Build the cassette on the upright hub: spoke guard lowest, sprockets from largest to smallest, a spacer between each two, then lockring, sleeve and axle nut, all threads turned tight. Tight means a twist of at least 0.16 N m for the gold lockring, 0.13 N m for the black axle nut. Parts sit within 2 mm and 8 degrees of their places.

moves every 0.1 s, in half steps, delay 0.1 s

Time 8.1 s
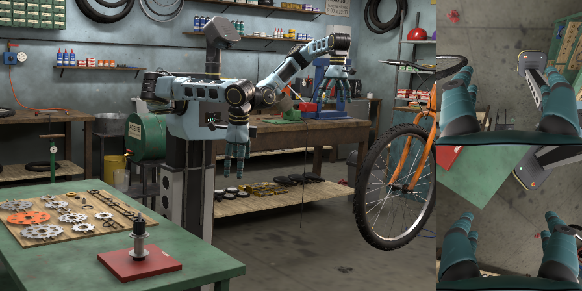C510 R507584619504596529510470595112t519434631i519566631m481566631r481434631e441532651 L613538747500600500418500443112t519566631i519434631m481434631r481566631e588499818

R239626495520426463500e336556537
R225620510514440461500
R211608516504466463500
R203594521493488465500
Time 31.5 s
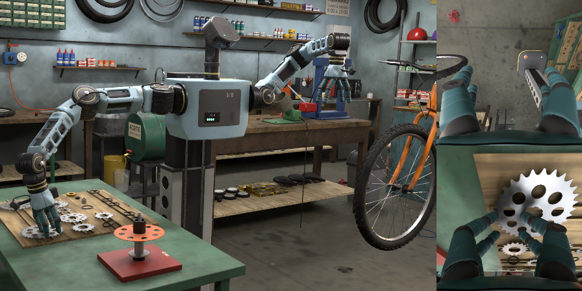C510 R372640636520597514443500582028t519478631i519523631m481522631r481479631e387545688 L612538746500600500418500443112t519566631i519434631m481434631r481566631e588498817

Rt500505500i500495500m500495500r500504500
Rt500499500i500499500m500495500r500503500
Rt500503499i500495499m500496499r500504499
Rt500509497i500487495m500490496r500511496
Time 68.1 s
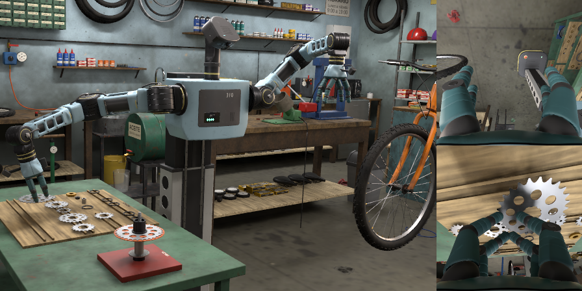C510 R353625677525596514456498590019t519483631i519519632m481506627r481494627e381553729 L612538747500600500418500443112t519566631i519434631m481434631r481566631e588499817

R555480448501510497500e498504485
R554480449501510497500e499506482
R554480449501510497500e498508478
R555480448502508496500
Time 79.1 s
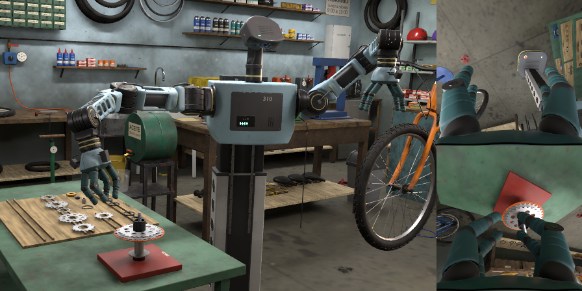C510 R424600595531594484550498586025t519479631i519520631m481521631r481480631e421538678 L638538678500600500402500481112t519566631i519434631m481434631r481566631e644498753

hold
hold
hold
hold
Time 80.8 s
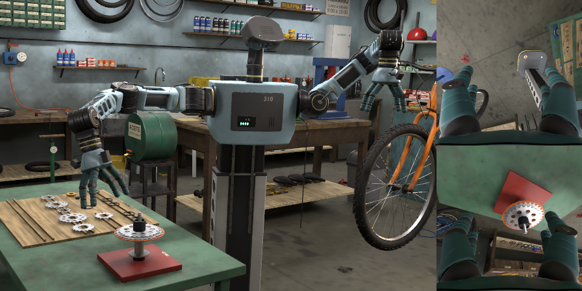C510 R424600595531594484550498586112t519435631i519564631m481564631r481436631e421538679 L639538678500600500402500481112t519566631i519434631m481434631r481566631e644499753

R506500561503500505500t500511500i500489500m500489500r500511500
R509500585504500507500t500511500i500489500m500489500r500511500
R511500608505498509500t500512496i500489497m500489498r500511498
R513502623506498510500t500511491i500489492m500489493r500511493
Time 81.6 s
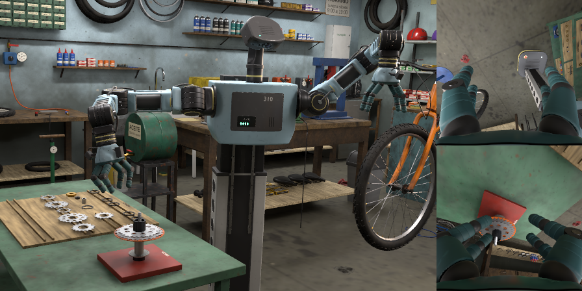C510 R427602625521597488550500587044t519471614i519532617m481532617r481468617e409547710 L638538678500600500402500481112t519566631i519434631m481434631r481566631e644498753

R514562625509498511500t500502497i500497496m500497496r500503496e501536599
R513572623509498511500t500502498i500498497m500498497r500502497e507528594
R513576623510498513500t500501499i500499499m500498499r500502499e511520593
R513578620510498513500i500500499m500500499r500500499e514510587
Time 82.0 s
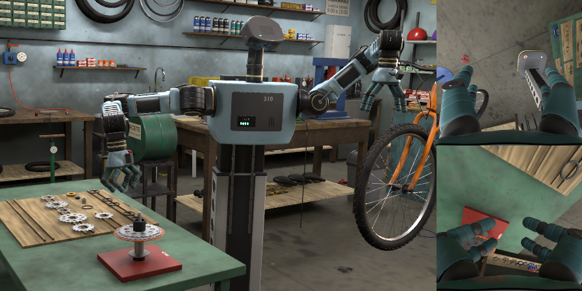C510 R429614648513599492549500587034t519475610i519525610m481526610r481474610e409552727 L639538678500600500402500481112t519566631i519434631m481434631r481566631e644498753

R512578618507498512500t500502499i500497499m500497499r500503499e519502587
R513576616507498512500t500501500i500500499m500500499r500500499e521498583
R512570609507498512500e522494573
R512564598506498510500t500499500i500501500e521492559
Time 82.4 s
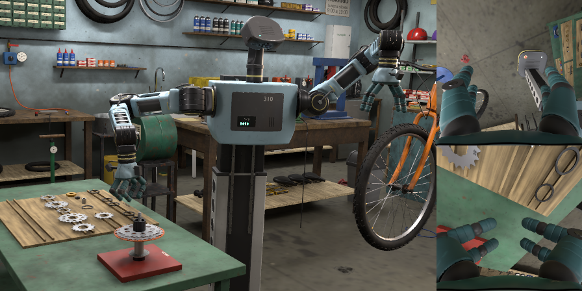C510 R431626665507600496549500587032t519476610i519525609m481525609r481475609e413553741 L639538678500600500402500481112t519566631i519434631m481434631r481566631e644498753

R510554583505500509500e515480545
R509546569506500506500e507472524
R506538553505500504500e499464505
R504532537503500505500e495470496
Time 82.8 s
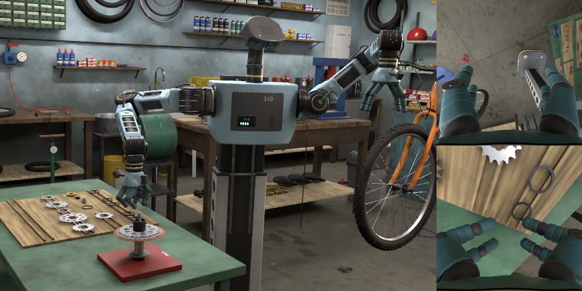C510 R433635679502600499548500588034t519475609i519525609m481525609r481475609e415549747 L639538678500600500402500481112t519566631i519434631m481434631r481566631e644498753

R503522524502500503500e496482493
Re498492497
R500504504
hold
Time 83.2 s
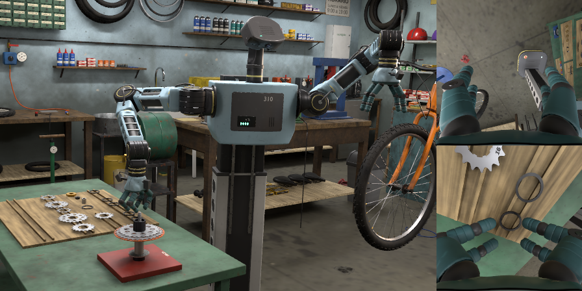C510 R433639683500600500548500588034t519475609i519525609m481525609r481475609e414546746 L639538678500600500402500481112t519566631i519434631m481434631r481566631e644498753

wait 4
R500500500
R499502498
hold
hold
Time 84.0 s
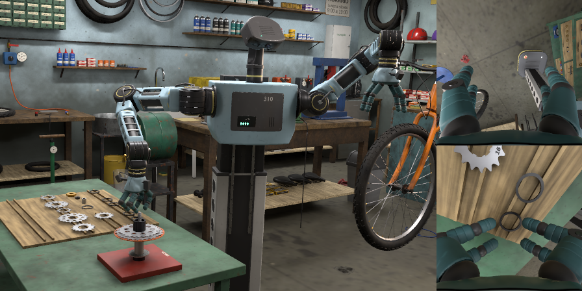C510 R433639682500600500548500588034t519475609i519525609m481525609r481475609e414546746 L639538678500600500402500481112t519566631i519434631m481434631r481566631e644498753

hold
R502510503
R503522505500502500500e493494484
R503530505e489492474
R502532503e488490468
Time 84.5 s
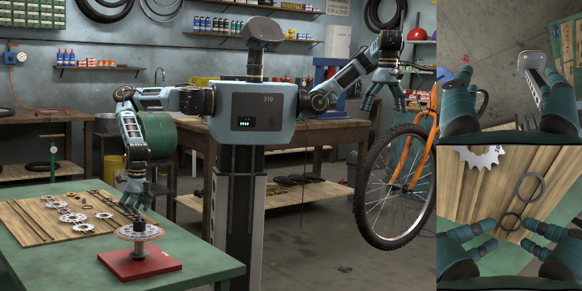C510 R433641683500600500549500587034t519475609i519525609m481525609r481475609e413546744 L639538678500600500402500481112t519566631i519434631m481434631r481566631e644498753

R502528503e489490469
R501522502e491492473
Re495496484
hold
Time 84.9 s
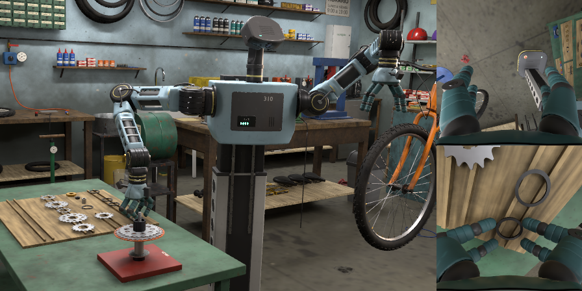C510 R433646683500600500549500587034t519475609i519525609m481525609r481475609e411545739 L639538678500600500402500481112t519566631i519434631m481434631r481566631e644498753

hold
Rt500505500i500495500m500495500r500505500
hold
Rt500505500i500495500m500495500r500505500
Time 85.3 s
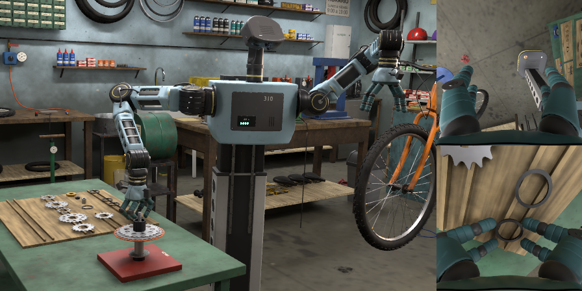C510 R433646683500600500549500587029t519477609i519523609m481523609r481477609e411545739 L639538678500600500402500481112t519566631i519434631m481434631r481566631e645498753

Rt500505500i500495500m500495500r500505500
Rt500505500i500495500m500495500r500505500
Rt500505500i500495500m500495500r500505500
Rt500501500i500495500m500499500r500503500
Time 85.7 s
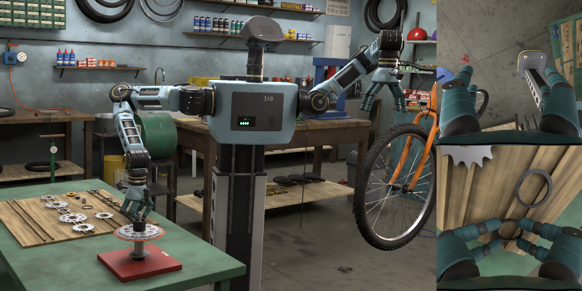C510 R433646683500600500549500587018t519483610i519518610m481518610r481482610e411545739 L639538678500600500402500481112t519566631i519434631m481434631r481566631e644498753

Rt500502498i500497498m500497498r500502498
Rt500503497i500495496m500495496r500505496
hold
hold
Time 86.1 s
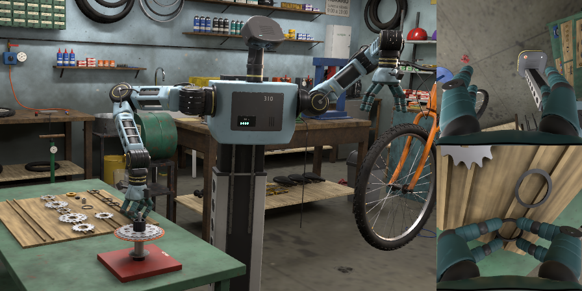C510 R433646683500600500549500587017t519483609i519517609m481518609r481482609e411545739 L639538678500600500402500481112t519566631i519434631m481434631r481566631e645498753

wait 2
R501496502e498492497
R501490502e498486497
R501484502e496484498
R500478500e503482501
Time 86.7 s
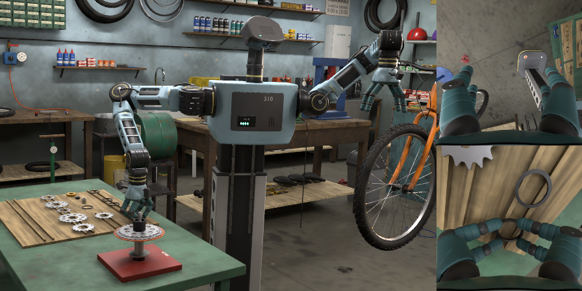C510 R433645683500600500549500587017t519483609i519517609m481518609r481482609e411543739 L639538678500600500402500481112t519566631i519434631m481434631r481566631e644498753

R498474501
R498472501
R499480503
hold
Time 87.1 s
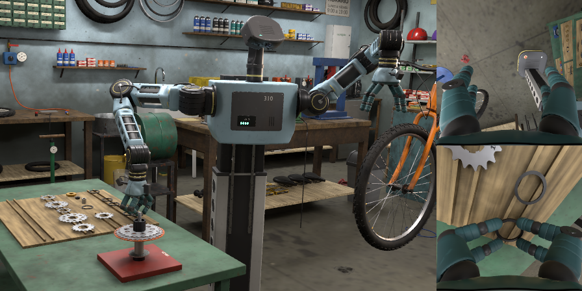C510 R433641683500600500549500587017t519484609i519517609m481518609r481482609e412540740 L639538678500600500402500481112t519566631i519434631m481434631r481566631e645498753

R500496500
hold
hold
hold
R503490486
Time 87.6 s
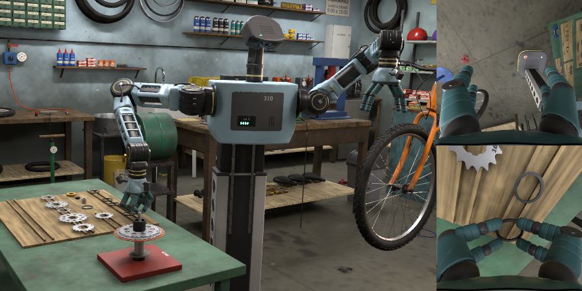C510 R433640683500600500549500587017t519484609i519517609m481518609r481482609e412540741 L639538678500600500402500481112t519566631i519434631m481434631r481566631e645498753

R507478468
R510464443499500498500
R513454425
R516444406498500497500e487518443
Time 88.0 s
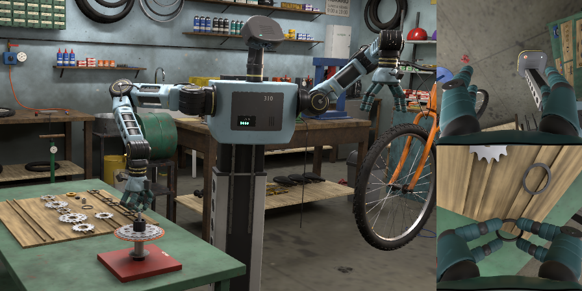C510 R435636675501600500549500587017t519484609i519517609m481518609r481482609e410541736 L639538678500600500402500481112t519566631i519434631m481434631r481566631e645498753

R518436394e486518429
R519430387498500497500e489516418
R521426383498500497500e492514412
R521426383498500497500
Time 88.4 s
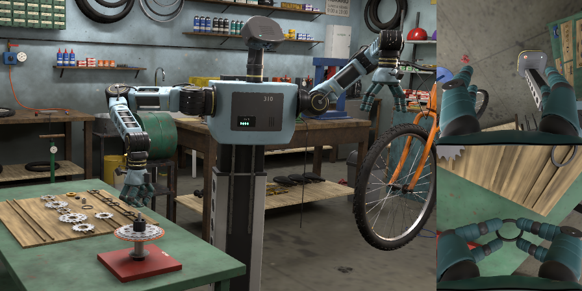C510 R437625657502600499549499587016t519484609i519517609m481518609r481482609e408544723 L639538678500600500402500481112t519566631i519434631m481434631r481566631e644498753

R521426383498500497500
R521428383496500498500t500502500
R522430384496500498500
R522440384496500498500
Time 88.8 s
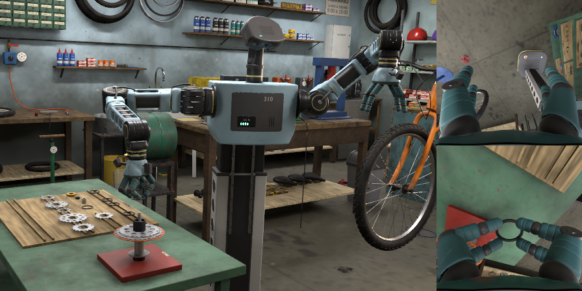C510 R441613637504600499549499587016t519484609i519516609m481518609r481482610e409544707 L639538678500600500402500481112t519566631i519434631m481434631r481566631e644499753

R521450383
R521466378496500498500
R522480377496500498500e546488394
R521490383496500498500e552488399
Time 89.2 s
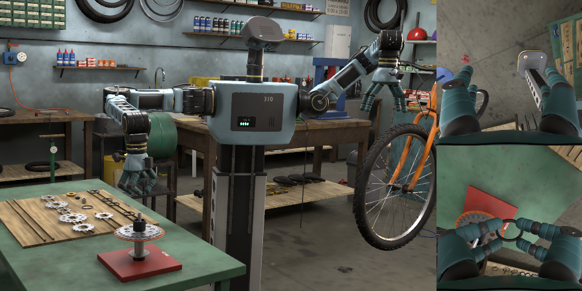C510 R444606616506600498549499587016t519484609i519516609m481518609r481482610e415542689 L639538678500600500402500481112t519566631i519434631m481434631r481566631e644499753

R518498394e555490409 Le502496499
R515508412496502498500e554498426
R513518427e549504441
R509532446
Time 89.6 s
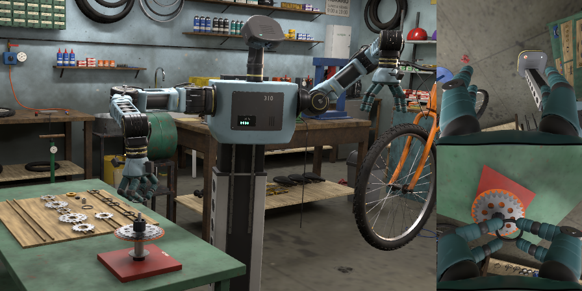C510 R448607600508600498549498587016t519484609i519516609m481518609r481482610e424541675 L639538678500600500402500481112t519566631i519434631m481434631r481566631e645498753

R505544462496500500500
R500550481
R499548494
R497532499
